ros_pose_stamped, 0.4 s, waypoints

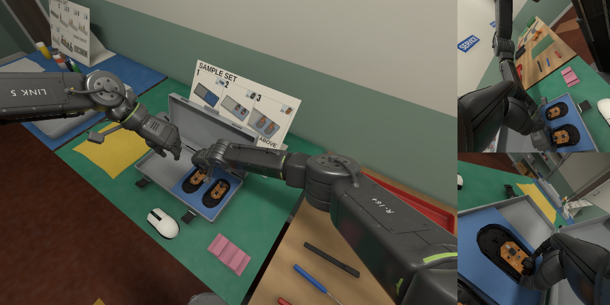R 556 97 27, 9 -4 -99, 56 83 2, 23, tips 13 14 105, 13 61 105, 5 38 53, -9 35 47, -18 35 43. L 451 151 253, 11 -4 -99, 30 96 0, 12, tips 13 -22 105, 13 -57 105, 5 -36 62, -8 -33 56, -18 -33 50. Base. Head 0 52. Camera 129 2 682, 61 0 -79, 0 -100 0
right_pose: {position: {x: 0.5558, y: 0.0970, z: 0.0273}, orientation: {x: 0.295, y: 0.954, z: -0.006, w: 0.050}}
right_gripper: {position: 0.0228}
right_thumb: {thumb_x: 0.0130, thumb_y: 0.0140, thumb_z: 0.1048}
right_index: {index_x: 0.0125, index_y: 0.0609, index_z: 0.1053}
right_middle: {middle_x: 0.0054, middle_y: 0.0380, middle_z: 0.0528}
right_ring: {ring_x: -0.0086, ring_y: 0.0347, ring_z: 0.0474}
right_little: {little_x: -0.0182, little_y: 0.0346, little_z: 0.0426}
left_pose: {position: {x: 0.4511, y: 0.1514, z: 0.2531}, orientation: {x: 0.149, y: 0.987, z: -0.009, w: 0.056}}
left_gripper: {position: 0.0118}
left_thumb: {thumb_x: 0.0128, thumb_y: -0.0221, thumb_z: 0.1046}
left_index: {index_x: 0.0128, index_y: -0.0567, index_z: 0.1054}
left_middle: {middle_x: 0.0052, middle_y: -0.0363, middle_z: 0.0621}
left_ring: {ring_x: -0.0082, ring_y: -0.0334, ring_z: 0.0556}
left_little: {little_x: -0.0180, little_y: -0.0327, little_z: 0.0498}
base: {forward: 0.0000, left: 0.0000, turn_left: 0.000}
head: {pan: 0.000, tilt: 0.909}

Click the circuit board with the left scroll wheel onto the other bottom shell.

right_pose: {position: {x: 0.5558, y: 0.0970, z: 0.0266}, orientation: {x: 0.295, y: 0.954, z: -0.007, w: 0.050}}
right_gripper: {position: 0.0347}
right_thumb: {thumb_x: 0.0122, thumb_y: 0.0065, thumb_z: 0.1040}
right_index: {index_x: 0.0129, index_y: 0.0698, index_z: 0.1058}
right_middle: {middle_x: 0.0055, middle_y: 0.0380, middle_z: 0.0527}
right_ring: {ring_x: -0.0087, ring_y: 0.0342, ring_z: 0.0473}
right_little: {little_x: -0.0178, little_y: 0.0347, little_z: 0.0426}
left_pose: {position: {x: 0.4513, y: 0.1514, z: 0.2530}, orientation: {x: 0.149, y: 0.987, z: -0.009, w: 0.056}}
left_gripper: {position: 0.0120}
left_thumb: {thumb_x: 0.0129, thumb_y: -0.0222, thumb_z: 0.1047}
left_index: {index_x: 0.0126, index_y: -0.0564, index_z: 0.1053}
left_middle: {middle_x: 0.0051, middle_y: -0.0356, middle_z: 0.0617}
left_ring: {ring_x: -0.0082, ring_y: -0.0335, ring_z: 0.0550}
left_little: {little_x: -0.0178, little_y: -0.0327, little_z: 0.0499}
base: {forward: 0.0001, left: 0.0001, turn_left: 0.000}
head: {pan: -0.002, tilt: 0.909}
